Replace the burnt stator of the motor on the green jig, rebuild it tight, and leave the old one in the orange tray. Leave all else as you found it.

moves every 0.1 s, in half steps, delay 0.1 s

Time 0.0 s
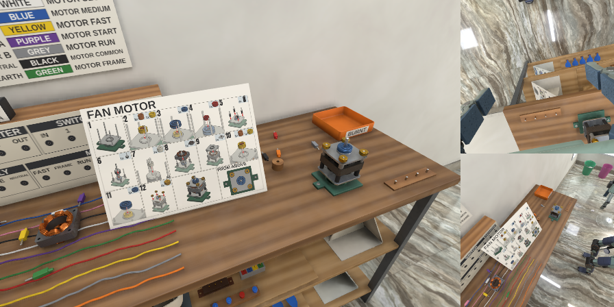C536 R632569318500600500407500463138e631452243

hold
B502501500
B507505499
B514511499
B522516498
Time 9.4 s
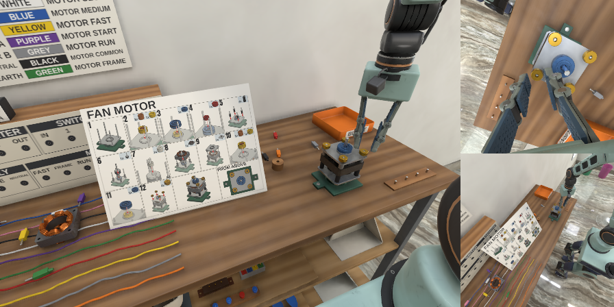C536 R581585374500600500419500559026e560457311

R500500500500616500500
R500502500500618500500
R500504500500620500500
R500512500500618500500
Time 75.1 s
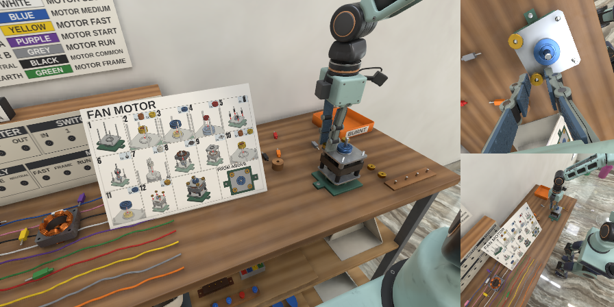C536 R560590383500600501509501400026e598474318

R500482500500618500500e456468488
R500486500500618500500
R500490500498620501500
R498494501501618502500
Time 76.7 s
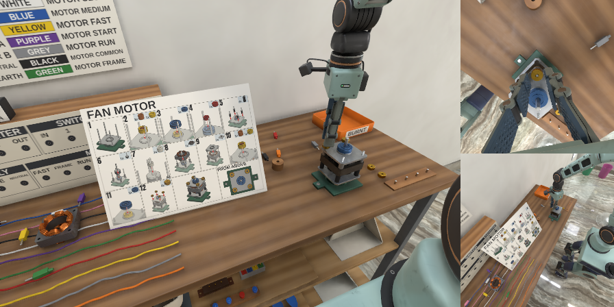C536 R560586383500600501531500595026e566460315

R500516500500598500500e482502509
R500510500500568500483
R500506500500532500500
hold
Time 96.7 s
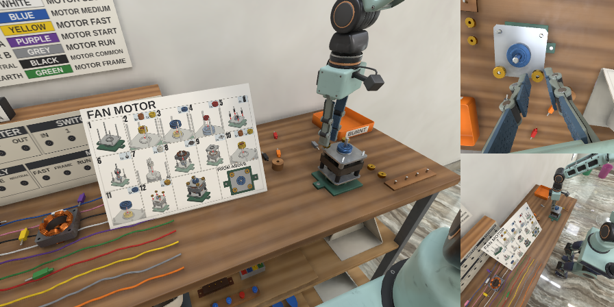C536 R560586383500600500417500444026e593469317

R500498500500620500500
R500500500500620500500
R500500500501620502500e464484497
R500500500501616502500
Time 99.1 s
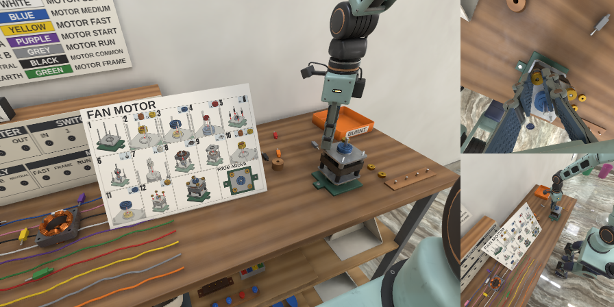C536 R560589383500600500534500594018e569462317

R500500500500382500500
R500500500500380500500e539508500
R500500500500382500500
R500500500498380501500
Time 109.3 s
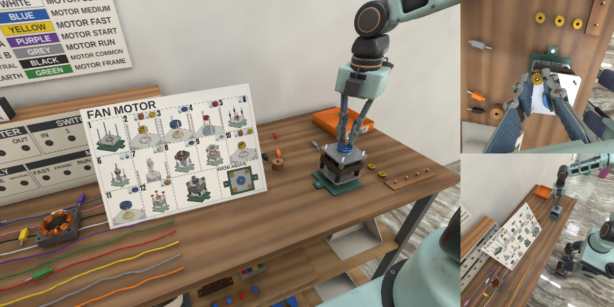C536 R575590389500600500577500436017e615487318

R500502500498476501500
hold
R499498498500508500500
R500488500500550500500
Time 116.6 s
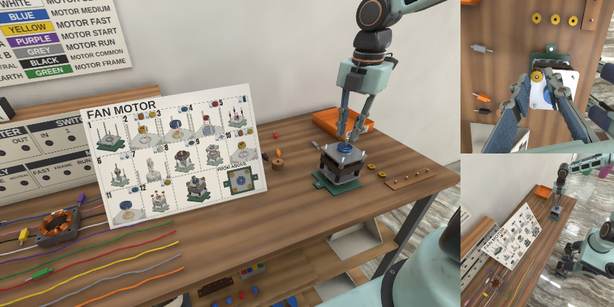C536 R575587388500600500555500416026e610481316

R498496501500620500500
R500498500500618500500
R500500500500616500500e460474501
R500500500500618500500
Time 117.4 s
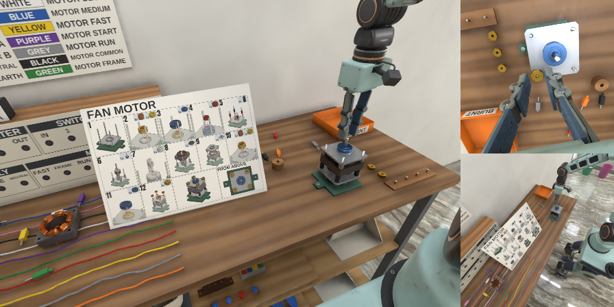C536 R575586388500600500406500465026e591468316

R500498500500616500500e466488503
R500498500500620500500
R502500499500622500500
R500500500500620500500
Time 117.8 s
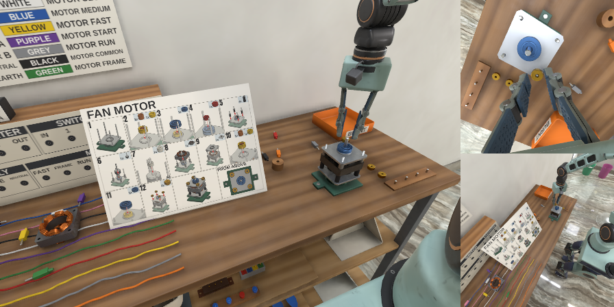C536 R575586389500600500415500552026e583465317

R500500500500618500500e472494505
R500500500500620500500
R500500500500618500500
R497500499500618500500
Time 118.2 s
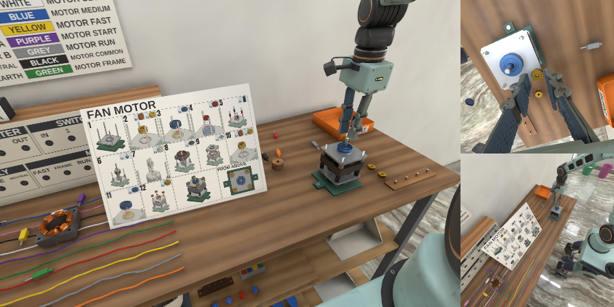C536 R575586389500600500488500599026e576463318

R500500500500620500500e475498502
R500500500500620500500
R500500500500620500500
R498500501499614498500
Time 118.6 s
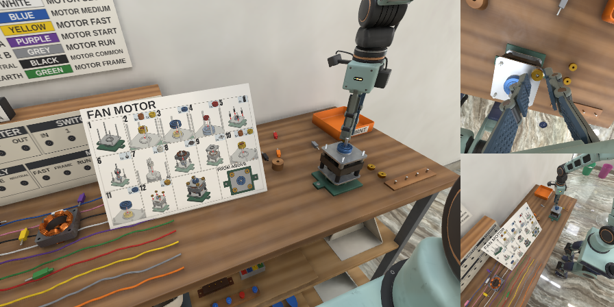C536 R575586389500600500571500571026e570463318

R500502500499604498500
R500516500500564500500
R502528499500522500483e484508516
R502522499
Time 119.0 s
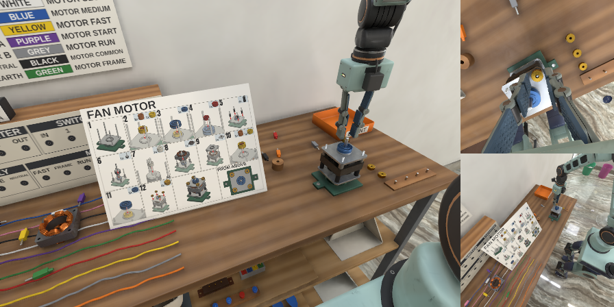C536 R575587389500600500600500508026e564463320

hold
hold
hold
hold
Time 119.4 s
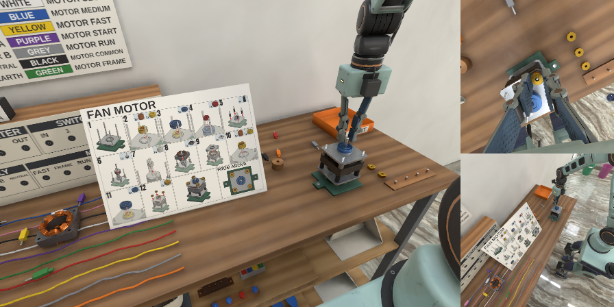C536 R575589389500600500600500506018e563464322

hold
hold
R500500500500450500500
R500500500500400500500
R500500500500384500500
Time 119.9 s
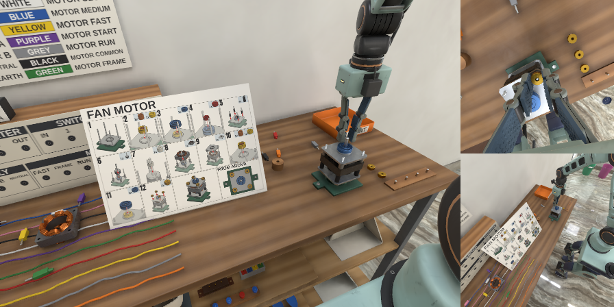C536 R575589389500600500598500522018e564464322

R500500500500380500500
R500500500500382500500e535502495
R500500500500382500500
R500500500498382501500
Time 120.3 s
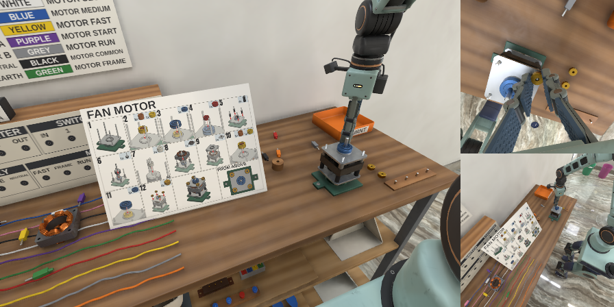C536 R575589389501600500545500589017e570464321

R500500500498382501500
R500500500498378501500
R500500500498382501500e538508496
R500500500498384501500
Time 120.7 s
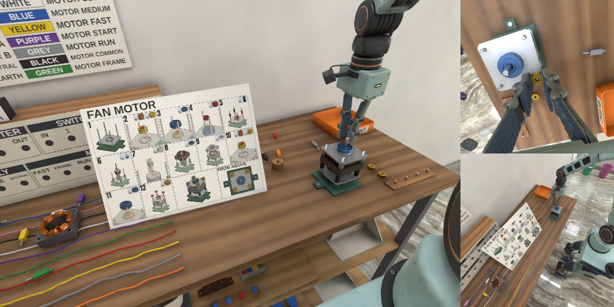C536 R575589389501600500457500590017e576465320

R500500500498382501500
R500502500498380501500
R500502500500380500500e541514497
R500502500500382500500
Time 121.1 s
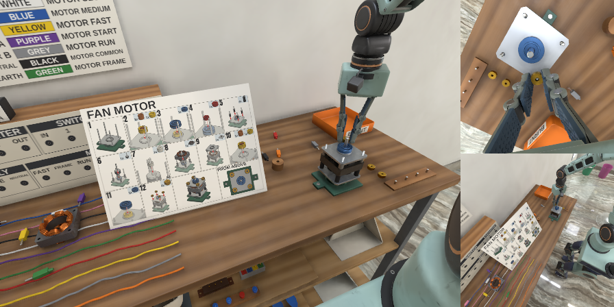C536 R575589389500600500403500523017e583467319

R500502500498378501500
R500502500498380501500
R500502500500382500500e544520497
R502502499500380500500
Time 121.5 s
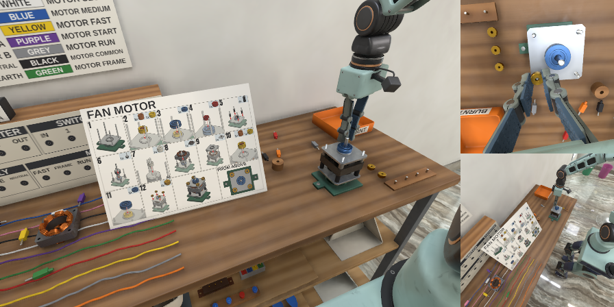C536 R575589389500600500421500439017e592470318

R502502499500380500500
R500502500498384501500e545530499
R500502500498382501500
R500502500498382501500
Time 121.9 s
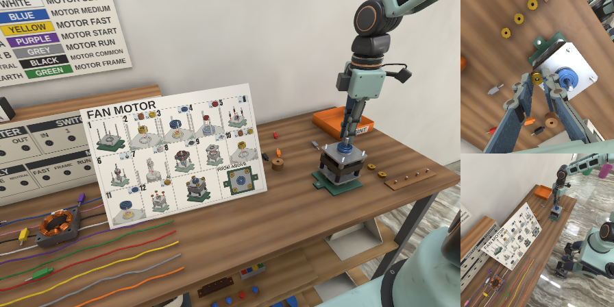C536 R575589389501600500499500400017e601475318

R500502500500382500500e545536499
R500502500500382500500
R500502500498396501515
R500502500498434501508
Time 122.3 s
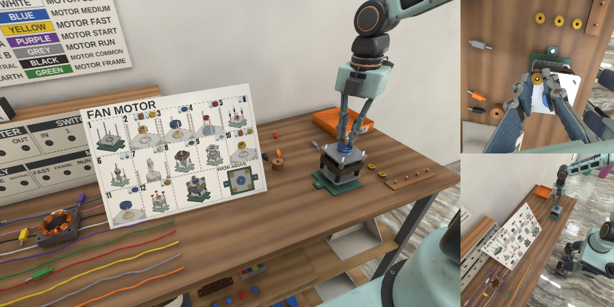C536 R575589389501600500583500444018e612484318

hold
hold
R500498500500508500500
R500490500500550500500
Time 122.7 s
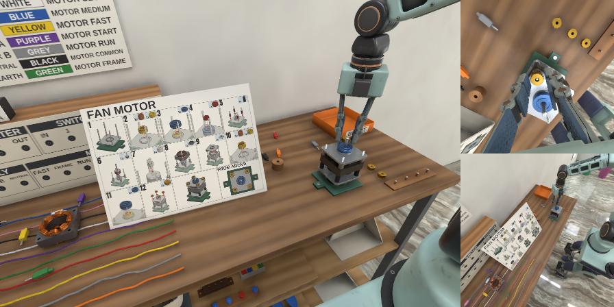C536 R575589389500600500592500460026e613485318

R500482500500596500500e471466493
R498480501500616500500e463460491
R500486500500620500500e459462493
R500494500500620500500e456464496
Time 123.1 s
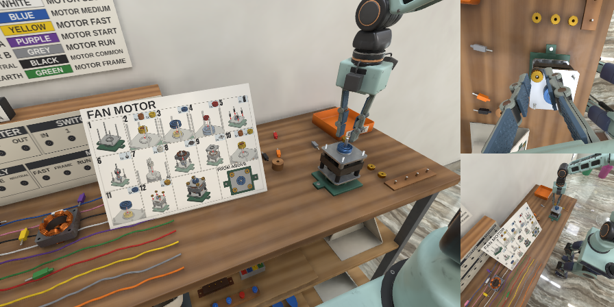C536 R575587389500600500555500416026e607479317

R500498500500618500500
R500500500500618500500e458472502
R500500500500620500500
R500500500500618500500
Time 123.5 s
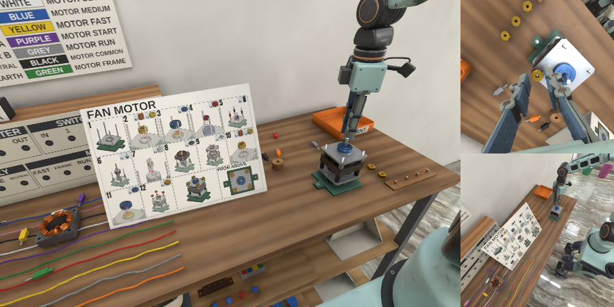C536 R575586389500600500468500405026e598472316

R500498500500620500500e460480501
R500498500499618498500
R502500499499620498500
R500500500500618500500e467488501
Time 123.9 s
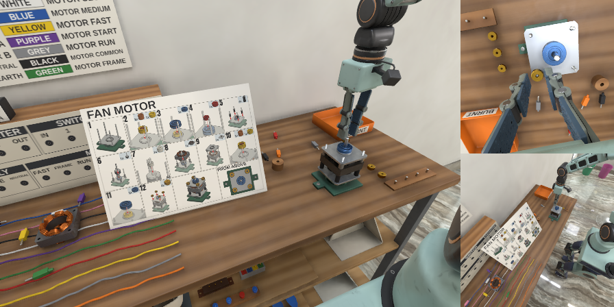C536 R575586389500600500406500467026e588467317

R500500500502618499500
R500500500500616500500
R497500499500618500500
R500500500500620500500e472492502
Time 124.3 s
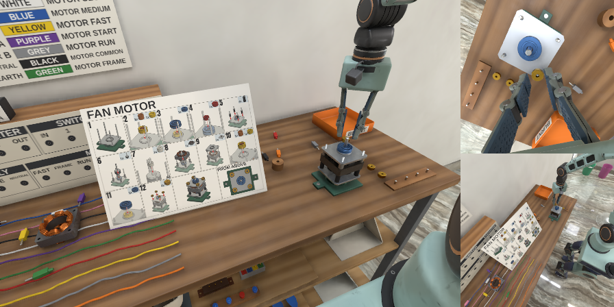C536 R575586389500600500415500552026e581465317

R500498500500620500500
R502500499500620500500
R500500500500620500500
R500500500500620500500e475496502
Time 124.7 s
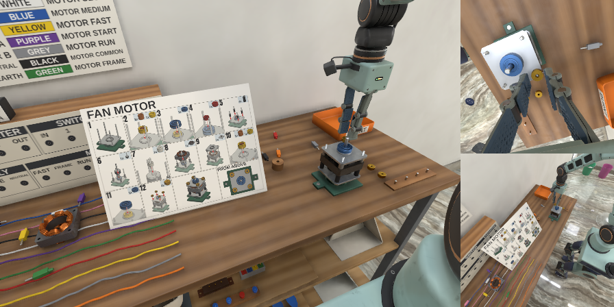C536 R575586389500600500488500599026e574463318

R500500500502620499500
R500500500499620498500
R498500501500620500500
R500500500500614500500e478498503
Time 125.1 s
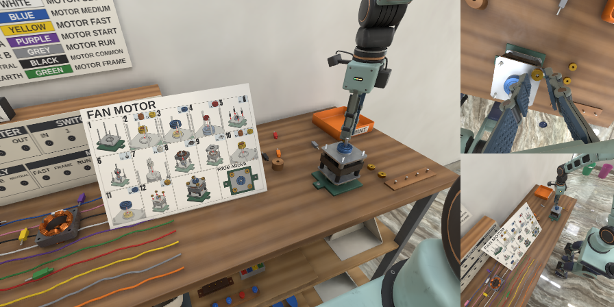C536 R575585389500600500578500562026e566462319

R502502499500602500500
R500514500500564500500
R498526501499522498483e484508516
R500520500499504498500e487506513
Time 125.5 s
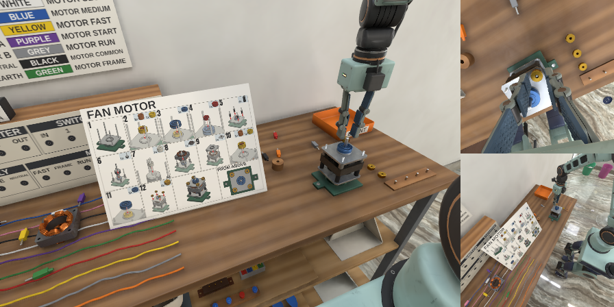C536 R575587389500600500600500508026e564463320

R500506500e495502503
hold
hold
hold
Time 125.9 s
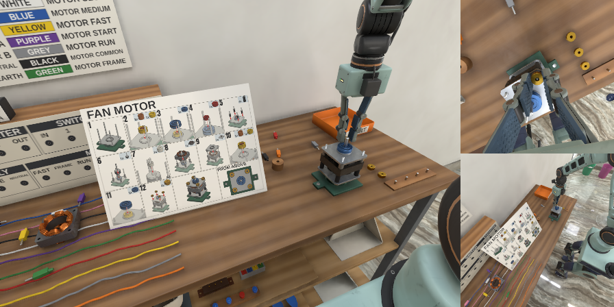C536 R575589389500600500600500506018e562464322

hold
hold
R500502500500450500500
R500502500500400500500
R500502500500382500500
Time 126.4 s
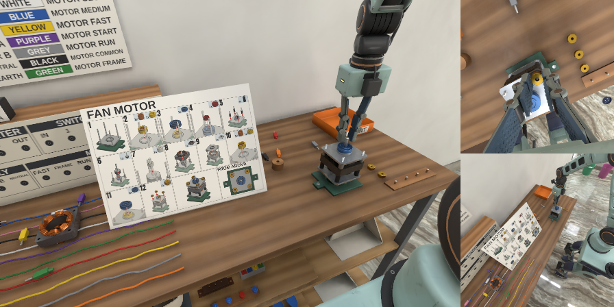C536 R575589389500600500598500521018e563464322

R500502500500380500500
R500502500500380500500e535502495
R500502500500380500500
R500502500498380501500
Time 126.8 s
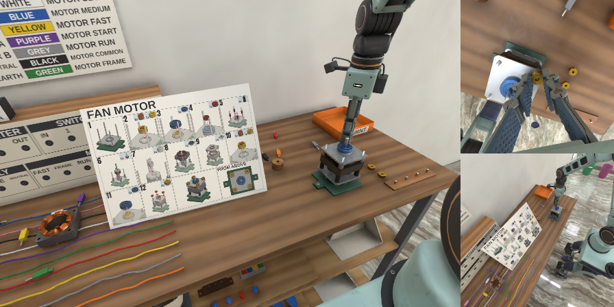C536 R575589389501600500545500589018e569464321

R500502500498380501500
R500502500498382501500
R500502500498382501500e538508496
R500502500498380501500
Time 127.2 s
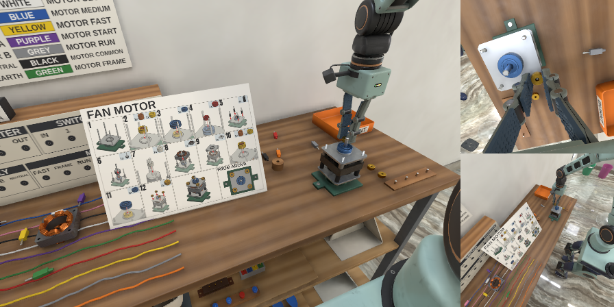C536 R575589389501600500458500591018e575464320

R500502500498380501500
R500502500500384500500
R500502500500380500500e540512495
R500502500498380501500
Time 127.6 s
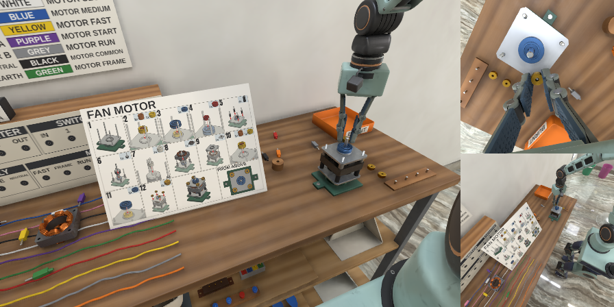C536 R575589389501600500401501513017e585467319

R500502500498380501500
R500502500500384500500
R500502500500382500500e545520496
R500502500498380501500
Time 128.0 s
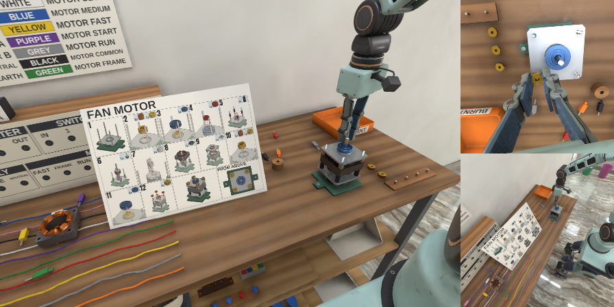C536 R575589389501600500428501430017e593470318

R500502500498382501500
R500502500498382501500
R500502500498382501500e547530498
R500502500498380501500
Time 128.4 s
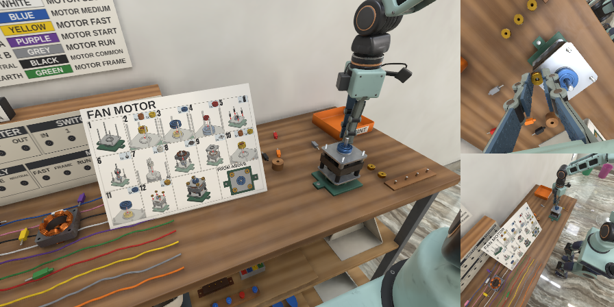C536 R575589389501600500498500400017e600474318

R500502500498382501500
R500502500498386501500e543536500
R500502500498394501515
R500502500498436501508
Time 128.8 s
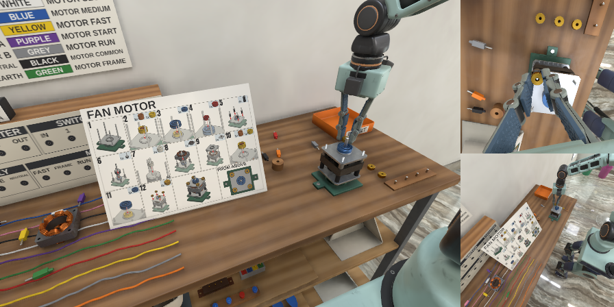C536 R575589389501600500577499436017e609481318

R500502500500478500500
hold
R499498498501508502500
R499490498501550502500
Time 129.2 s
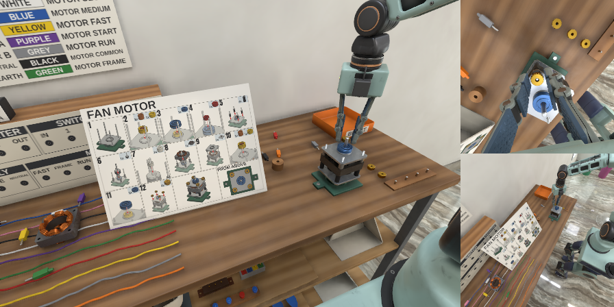C536 R575589389501600500592499461026e612484318

R500482500500596500500e469468494
R498482501500616500500
R500488500500616500500
R500494500500618500500
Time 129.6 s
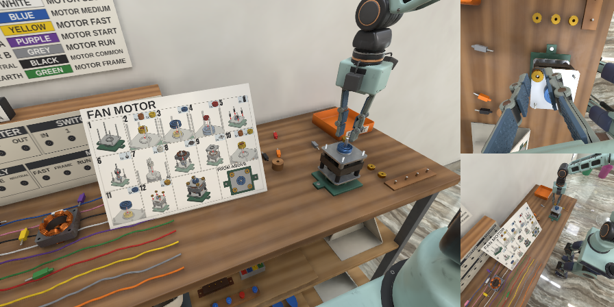C536 R575586389500600500554500416026e606478316

R500498500500622500500e458472502
R501500502500620500500
R502500499500616500500
R500498500500618500500
